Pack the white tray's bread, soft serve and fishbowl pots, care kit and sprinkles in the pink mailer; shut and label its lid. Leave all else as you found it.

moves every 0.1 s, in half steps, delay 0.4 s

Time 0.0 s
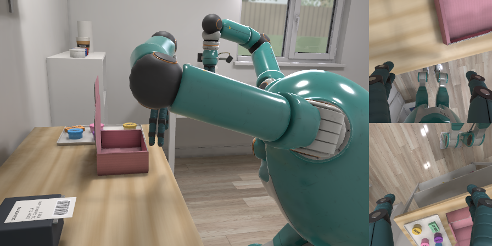C516 R521544536500600500490500400126t500425646i512574647m488574647e575502585 L483561454499600501510500600126t500575645i512426647m488426647e487516381

hold
R500494500e508486495 L500494500e498506502
R502478500e521458485 L500478500e494510506
R502462500500500502500e532430476 L500460500500500502500e493502510
R500452500e536416468 L502452500e497490510
R500452500e532414464 L502454500e499484510
R500462500e526418464 L500462500e502484506
R498478500e520432467 L498478500500500498500e502494506
R498494500500500498500e512460475 L498496500e498508504
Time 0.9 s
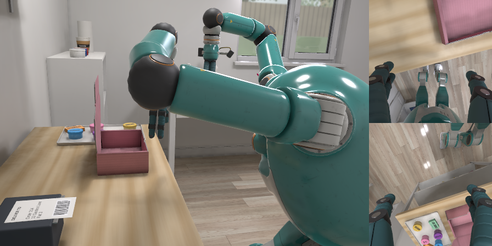C516 R521537536500600500490500400126t500425646i512574647m488574647e581489580 L483553454498600501510499600126t500575645i512426647m488426647e486516383

R498502500e505486486
hold
hold
hold
L500500500
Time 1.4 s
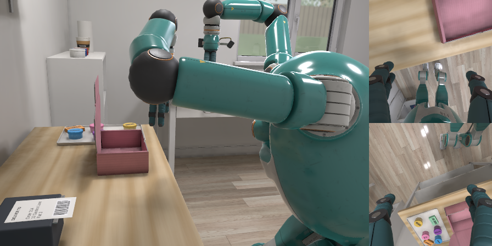C516 R521532536501600500490500400126t500425646i512574647m488574647e586474572 L483549454500600501509500600126t500575645i512426647m488426647e486516384

B501497502
B502493505
B503489508
B504485511
B505482514
B506479516
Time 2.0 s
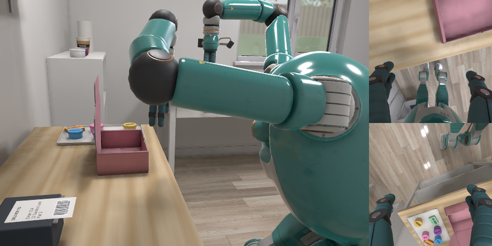C516 R520531536501600500491500400126t500425646i512574647m488574647e585474573 L483548454499600501509499600126t500575645i512426647m488426647e486515384

B507476518
B508472521
B509470523
B510468524
B511466526
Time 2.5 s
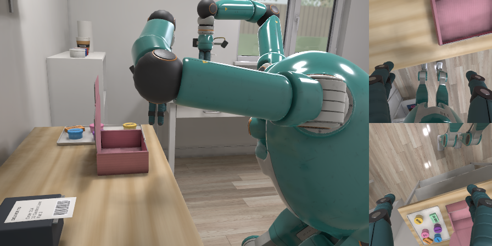C516 R514531542501600500496500400126t500425646i512574647m488574647e576474583 L481548459499600501504499600126t500575645i512426647m488426647e488515389

B511464527
B511463528
B511463528
B511463528
B512462528
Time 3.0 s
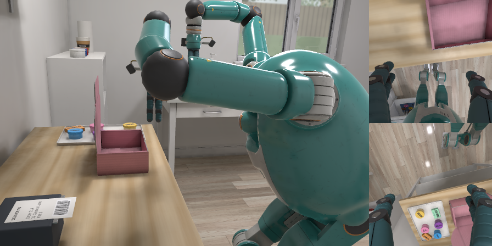C516 R502531553501600500505500400126t500425646i512574647m488574647e560474600 L477548466499600501495499600126t500575645i512426647m488426647e491515398

B512463528
B511464528
B510465527
B510467525
B510469523
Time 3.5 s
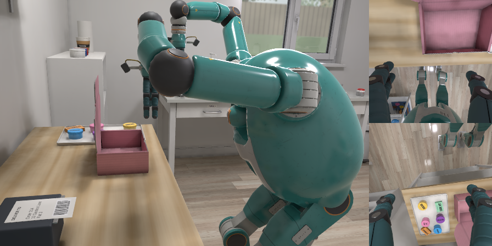C516 R487531563501600500516500401126t500425646i512574647m488574647e539474616 L472548475499600500484499599126t500575645i512426647m488426647e492515408

B509471522
B507473520
B506477517
B506481515
B505484513
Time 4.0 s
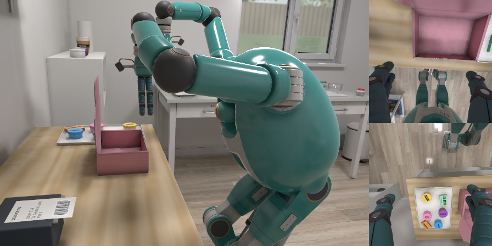C516 R473531571501600500525500403126t500425646i512574647m488574647e520474629 L466548482499600500475499597126t500575645i512426647m488426647e493515417

B504487510
B503491507
B501495503
hold
hold
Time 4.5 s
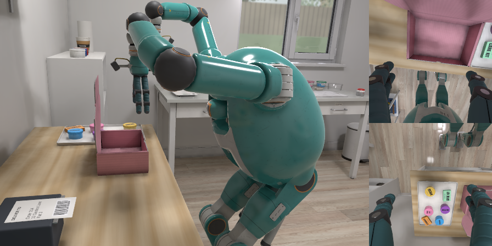C516 R464532575501600500531500405126t500425646i512574647m488574647e509474635 L462548485499600500469500595126t500575645i512426647m488426647e493515422

hold
R500500500
hold
hold
hold
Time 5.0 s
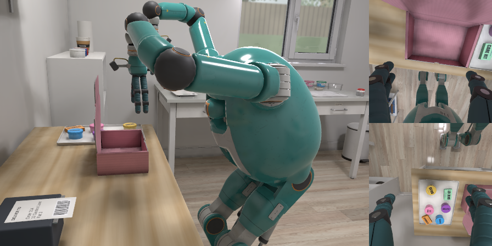C516 R463531576501600500532500405126t500425646i512574647m488574647e507474636 L462548486499600500468499595126t500575645i512426647m488426647e493515423

R498500502
R496504506
R489510511498496500500e485522517
R483516515496494500500e474536526
R479522521496494500500e468546530
R475530522498492500500e462554532
R471538518498490498500e454562529
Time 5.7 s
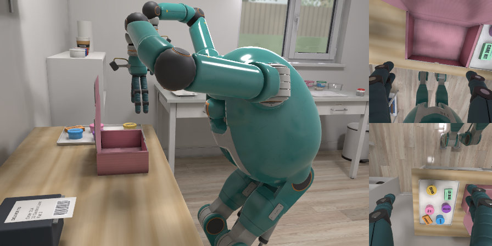C516 R461532577501600500533499406126t500425646i512574647m488574647e506476637 L462548486499600500468499595126t500575645i512426647m488426647e493515423

R467544514498488498500e446572525
R466550506498484500500e441580520
R464554498500482500500e435582510
R465556488500482500500e434582500
R467554478502482500500e434578492
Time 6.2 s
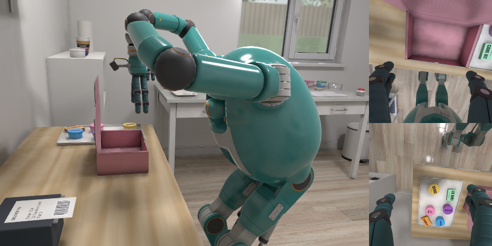C516 R454541582502600497541496409126t500425646i512574647m488574647e495492645 L462548486499600500468499595126t500575645i512426647m488426647e493515423

R472550470502480502500e435572480
R476546466504480502500e441566476
R480540465504482502500
R484530465502484504500
R488524471502488504500
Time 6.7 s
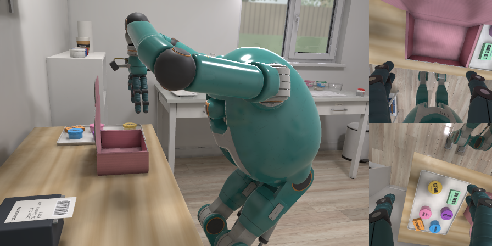C516 R445556578503600497557496418126t500425646i512574647m488574647e477514644 L462548486499600500468500595126t500575645i512426647m488426647e493515423

R493516480502490502500
R497510488
hold
R500500498500500502500
hold
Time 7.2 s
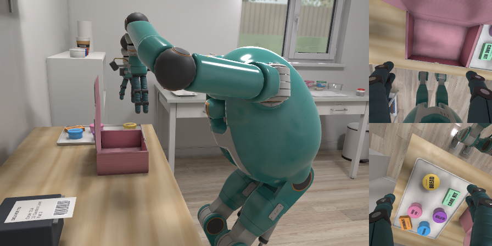C516 R441564570501600500568500426126t500425646i512574647m488574647e466525637 L462548486499600500468500595126t500575645i512426647m488426647e493515423

hold
R500510502t500504500i500496500m500496500 L505498482500494502500t500496500i500504500m500504500e515484483
R500518502t500512500i500488500m500488500 L512496461498488506500t500488500i500512500m500512500e535472460
R500520500 L518494441496484508500t500488500i500512500m500512500e553460445
R500520500t500510499i500489499m500489499 L523494427495480510500t500490500i500511500m500511500e568452440
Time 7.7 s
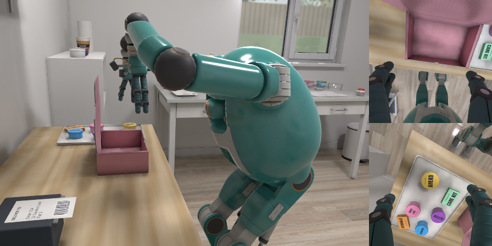C516 R441564569500600500568500427126t500425646i512574647m488574647e465526637 L462548486499600500468499595126t500575645i512426647m488426647e493515423

R500520500t500507499i500490499m500490499 L525492421495478510500t500493500i500511500m500511500e576458439
R500520500t500506500i500489500m500489500 L525492419495476510500t500494500i500511500m500511500e574476444
R500518500t500506500i500488500m500488500 L523492419495476510500t500494500i500509500m500509500
R500516500t500506500i500494500m500494500 L523492419495478512500t500494500i500504500m500504500
R500514500t500508500i500495500m500495500 L523492419495478512500t500493500i500503500m500503500
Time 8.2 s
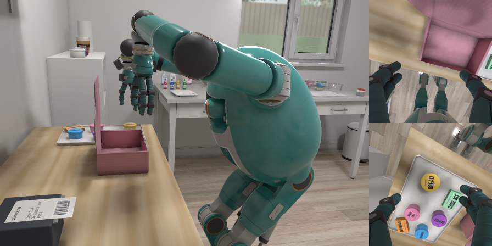C516 R441570569500600500568500427101t500439645i512558647m488558647e466527638 L467547470491600496453499588102t500561646i512442647m488442647e508505409

R500514500t500508500i500496500m500496500 L523492419495476510500t500501500i500503500m500503500
R500512500t500503500i500499500m500499500 L523492421495476510500t500501500i500501500m500501500
R500512500i500496500m500496500 L523492425495478510500
R500508500t500501500i500498500m500498500 L518494437496482508500t500495500i500503500m500503500
R500506500t500504500 L513496455496488506500t500496500i500500499m500500499
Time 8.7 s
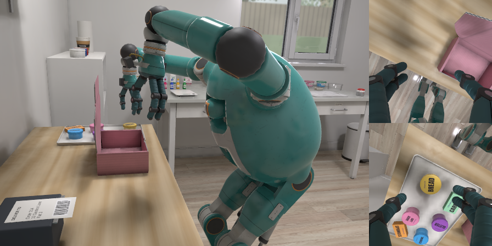C516 R441574569500600500568500427080t500449646i512547646m488547646e467529638 L473544447483598490435497576085t500553646i512451647m488451647e528504397

R500504500t500502500i500499500m500499500 L507498476498494502500t500496500i500502500m500502500
R500504500t500505500i500496500m500496500 L502500492500498500500i500498500m500498500
Rt500501500i500499500m500499500
Rt500504500i500497500m500497500 Li500499500m500499500
Rt500501500i500502500m500502500
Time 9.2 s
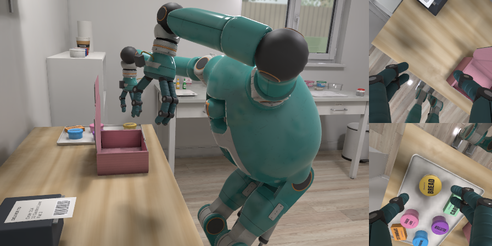C516 R441576569500600500568500427074t500453645i512544646m488544646e467530638 L477543433478596484425494566081t500551646i512452646m488452646e543504392

hold
R500502500t500499500i500502500m500502500
R502518502500500498500
R502536504
R502548502
R502552502
R502548502
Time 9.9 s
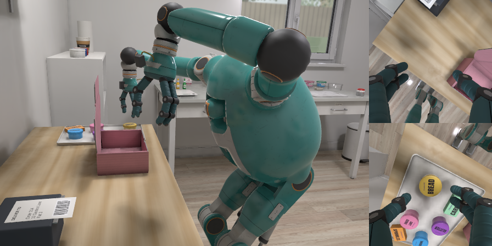C516 R441578569500600500568500427071t500455645i512544647m488544647e467530639 L477543432478596484425494566081t500550646i512451647m488451647e543504392

R502540500
R500522500
R500506500
hold
R500500500502500500500
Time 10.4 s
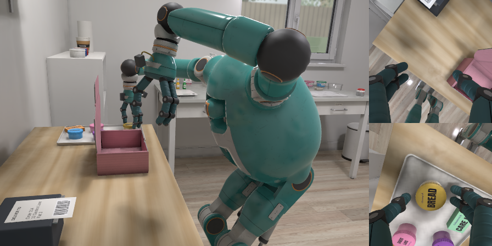C516 R442591570501600500568499427071t500455645i512544647m488544647e468535640 L477543433478596484425494566081t500550646i512451647m488451647e543504392

R500500500
R500500500500500500500
hold
Rt500504500i500496500m500496500
Rt500512500i500488500m500488500
Rt500512500i500488500m500488500
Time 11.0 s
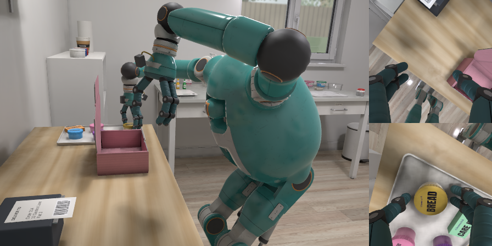C516 R442592570501600501568500427071t500455645i512544647m488544647e468536639 L477543433478596484425494566081t500550646i512451647m488451647e543504392

Rt500512500i500488500m500488500
Rt500501500i500499500m500499500
Rt500503499i500500499m500497499
Rt500507498i500498499m500494499
Rt500508498i500496499
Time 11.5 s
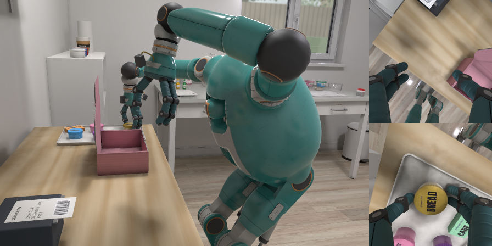C516 R442592570501600500568500427053t500464646i512534647m488535647e468535639 L477543433478596484425494566081t500550646i512451647m488451647e543504392

R500496500t500509499i500494500m500491499
R500480500
R500462496t500509499
R505448480500494500500i500495499
R511442457500486500500
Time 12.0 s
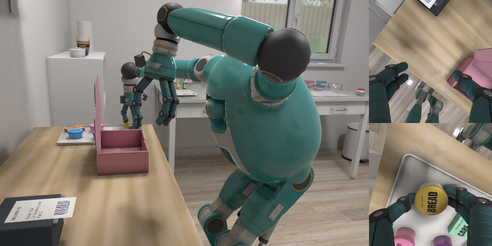C516 R442592570501600500568500427050t500466645i512532646m488535647e468535639 L477543433478596484425494566081t500550646i512451647m488451647e543504392

R515452427500476500500e445506443
R520466403500468500500e433496420
R523474393500464500500e434482408
R523474393500464500500e440476402
R523474393498466500500e448474397 L500500500
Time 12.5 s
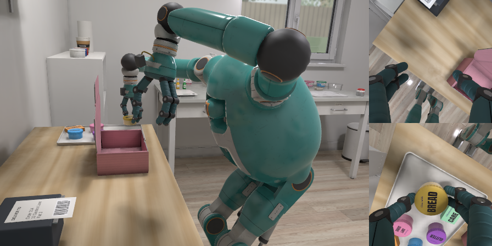C516 R443580563500600500573500432049t500466646i512531646m488534647e461534632 L477543433478596484425494566081t500550646i512451647m488451647e543504392

R521478391498466500500e456472395
R519482391498464500500e466470394 Le504494500
R519488391498464500500e475484390
R515494389498464500500e483494387
R513500389500464500500e491484391
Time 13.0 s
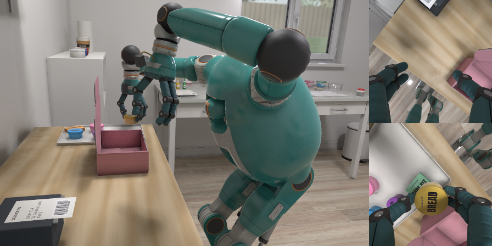C516 R449572534500600501592500460049t500466646i512531646m488534647e445528604 L477543433478596484425494566081t500550646i512451647m488451647e542504392

R513500389498466500500e501478392
R513502389498466500500e509488392
R513502393498466502500
R512504403498468502500
R509500426498476500500
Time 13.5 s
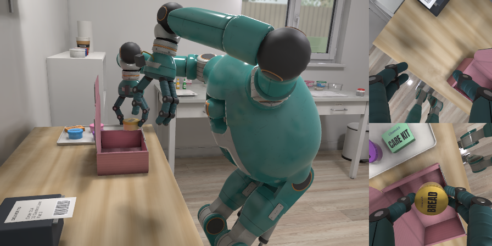C516 R454571504500600501600500493049t500466646i512531646m488534647e441524573 L477543433478596484425494566081t500550646i512451647m488451647e543504392

R505500450498484500500
R501500476
R500500492
hold
hold
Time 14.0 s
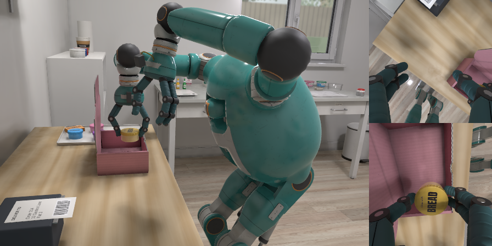C516 R457571479500600500598500520049t500466646i512531646m488534647e446523551 L477543432478596484425494566081t500550646i512451647m488451647e543504392

R492516500
R484534499
R478552499
R476564497
R484564497
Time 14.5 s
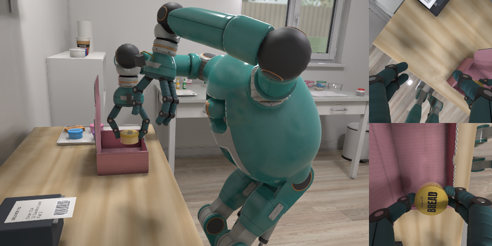C516 R457572476500600500598500522049t500466646i512531646m488534647e446523550 L477543433478596484425494566081t500550646i512451647m488451647e543504392

R492556500
R496542500500500502500
R500526500
R500512500
hold
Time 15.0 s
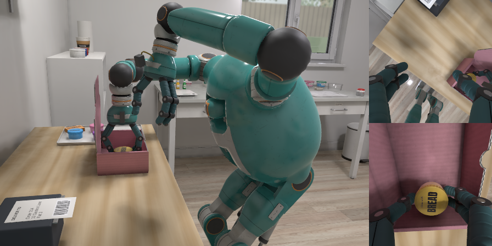C516 R452588476500600500598500522049t500466646i512531646m488534647e446532551 L477543432478596484425494566081t500550646i512451647m488451647e543504392

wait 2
Rt500504499i500497499m500495499
R500498500t500499500i500499500m500499500
Rt500498500i500502500m500502500
R500494500t500498500i500503500m500503500
R502480500t500497500i500505500m500504500
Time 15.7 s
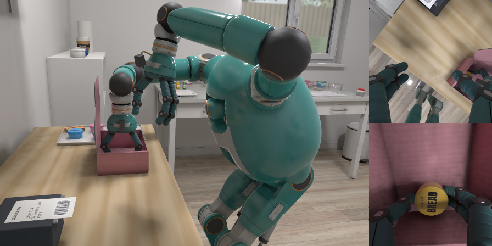C516 R452592476500600500598501522049t500466646i512531646m488534647e447534551 L477543433478596484425494566081t500550646i512451647m488451647e543504392

R504460500t500493500i500509500m500508500
R507432508502500498500t500492500i500510500
R511412523
R507426557500498500500
R500452590500494500500
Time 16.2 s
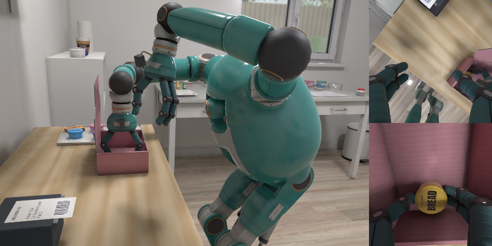C516 R452589476500600500598500522057t500462646i512535646m488538647e446531551 L477543433478596484425494566081t500550646i512451647m488451647e543504392

R495476612500494498500
R493492618500494498500
R491498620502494500500
R489498618502494500500
R477500615502494498500
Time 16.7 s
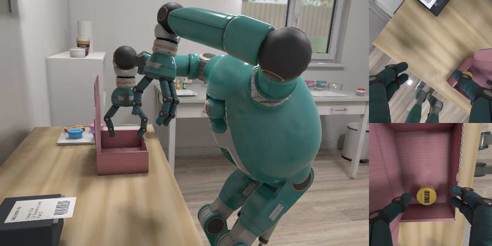C516 R453571491500600500597500525071t500455646i512544646m488544647e442524568 L477543433478596484425494566081t500550646i512451647m488451647e543504392

R459502608502494498500
R438508596500494500500
R422512587500494500500
R415512581502494500500
R413512579502494500500
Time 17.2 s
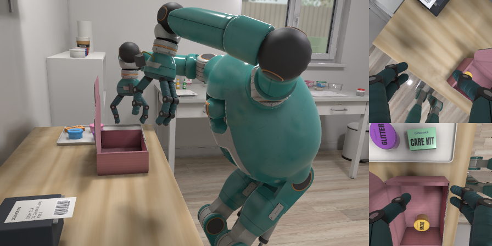C516 R449571523500600500595500530071t500455646i512544646m488544647e444524600 L477543433478596484425494566081t500550646i512451647m488451647e543504392

R411514579e523494546
R411514579500496500500e520492535
R417514573500494502500
R428516566500494502500
R451524545
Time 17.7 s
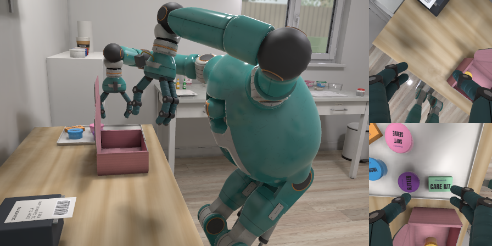C516 R427574546501600500594499535071t500455646i512544646m488544647e451523618 L477543432478596484425494566081t500550646i512451647m488451647e543504392

R472526524502498502500
R489518509
R498506500
hold
hold
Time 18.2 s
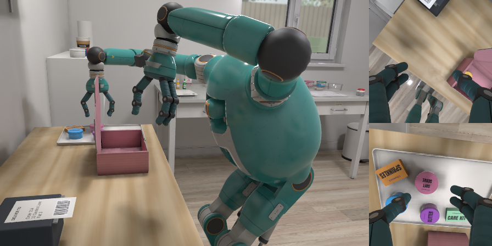C516 R408579563501600500592499539071t500455646i512544646m488544647e454525622 L477543433478596484425494566081t500550646i512451647m488451647e543504392

R498512500
R494526502498500500500
R494536502
R496540500
R500536500
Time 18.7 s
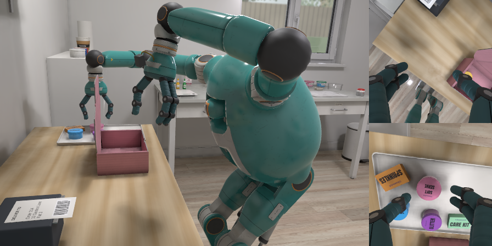C516 R407581563500600500592500539071t500455646i512544646m488544647e453525622 L477543433478596484425494566081t500550646i512451647m488451647e543504392

R500530500
R500518500
hold
R500500500
hold
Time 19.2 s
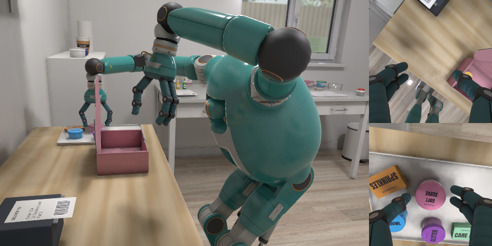C516 R406590563500600500592500539071t500455646i512544646m488544647e453529622 L477543433478596484425494566081t500550646i512451647m488451647e543504392

Rt500504500i500496500m500496500
Rt500512500i500488500m500488500
Rt500512500i500488500m500488500
Rt500512500i500488500m500488500
Rt500501499i500499500m500499499
Rt500504499i500499500m500497499
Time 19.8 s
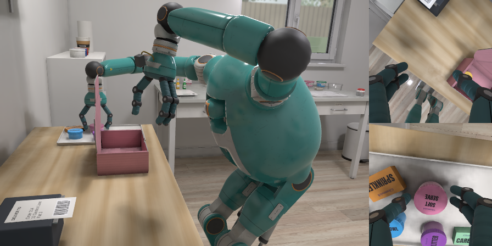C516 R406592563500600500592500539064t500459646i512540646m488540647e453530622 L477543433478596484425494566081t500550646i512451647m488451647e543504392

Rt500507498i500498499m500494499
Rt500508498i500496499
R500496500t500509498i500494499m500491499
R500480500
R504458496
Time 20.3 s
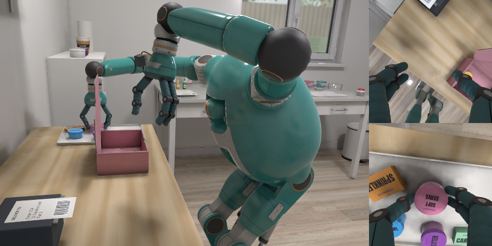C516 R406592563500600500592500539051t500466645i512533646m488535646e453530622 L477543433478596484425494566081t500550646i512451647m488451647e543504392

R519444483500502500500
R540440466
R563452446500504500500
R580466431502506500500
R589472423500508498500
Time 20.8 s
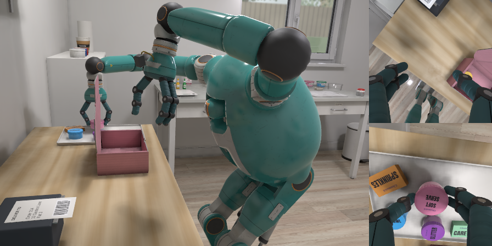C516 R408584562500600499592500538049t500467645i512532646m488534647e453527622 L477543433478596484425494566081t500550646i512451647m488451647e543504392

R589474423500508498500e480490463
R585476421500506500500e477488452
R581478415500506500500
R568486404500508498500
R551494395500508498500
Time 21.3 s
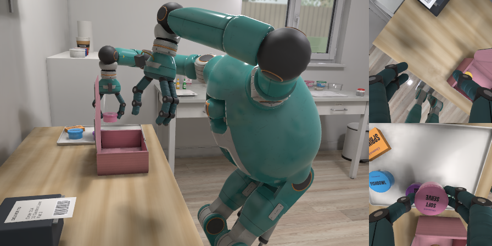C516 R429574544500600500594500533049t500467645i512532646m488534647e450524615 L477543433478596484425494566081t500550646i512451647m488451647e543504392

R535498388500506498500
R527502385500506500500
R525504385498506500500
R523504393498506500500
R517502419
